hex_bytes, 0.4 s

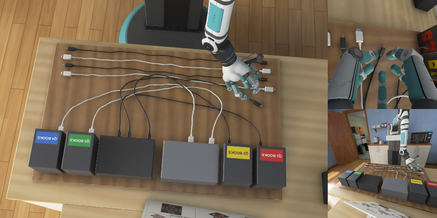R 312 1339 515, 56 69 -46, -77 23 -60, 38, tips 0 -27 147, 26 -8 147, 15 22 146, -16 22 147, -26 -8 147. Base. Camera 1412, 0 95 31, 100 0 0

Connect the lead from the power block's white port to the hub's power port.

81D7F682E80B7ED7E8C1E800800800800800800800800800800800800800800800800800800
